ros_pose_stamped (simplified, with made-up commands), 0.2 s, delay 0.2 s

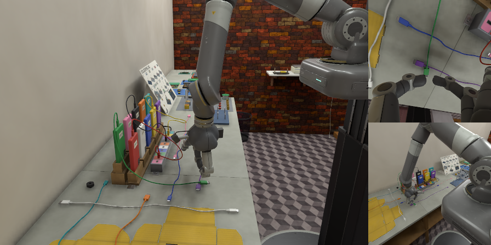R 523 101 856, 3 -13 -99, 22 -97 14, 12, tips 0 -19 158, 30 125 157, 0 17 160, -30 125 157. Base. Camera 583 951 1338, 0 -94 -34, -100 1 -1
pose: {position: {x: 0.5228, y: 0.1005, z: 0.8556}, orientation: {x: 0.991, y: 0.112, z: 0.005, w: 0.069}}
gripper: {position: 0.0124}
thumb: {thumb_x: 0.0000, thumb_y: -0.0191, thumb_z: 0.1575}
index: {index_x: 0.0303, index_y: 0.1250, index_z: 0.1567}
middle: {middle_x: 0.0000, middle_y: 0.0166, middle_z: 0.1603}
ring: {ring_x: -0.0303, ring_y: 0.1250, ring_z: 0.1566}
base: {forward: 0.0000, left: 0.0000, turn_left: 0.000}

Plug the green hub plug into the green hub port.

pose: {position: {x: 0.5142, y: 0.1000, z: 0.8195}, orientation: {x: 0.993, y: 0.112, z: 0.004, w: 0.036}}
gripper: {position: 0.0222}
thumb: {thumb_x: 0.0000, thumb_y: -0.0235, thumb_z: 0.1576}
index: {index_x: 0.0303, index_y: 0.1249, index_z: 0.1567}
middle: {middle_x: 0.0000, middle_y: 0.0215, middle_z: 0.1603}
ring: {ring_x: -0.0303, ring_y: 0.1244, ring_z: 0.1564}
